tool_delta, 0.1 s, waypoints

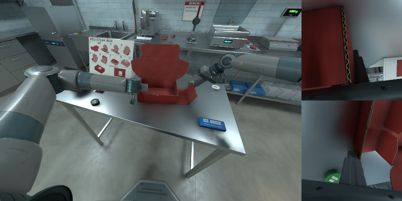R 291 435 572, -39 86 32, -90 -44 9, 0. L -73 464 594, 7 64 76, -100 0 9, 9. Base. Head 4 45. Camera 487, 0 71 71, 100 0 0

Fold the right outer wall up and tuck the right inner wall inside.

R499551481494473500500 L502500505499496499499 B500500500 E497500
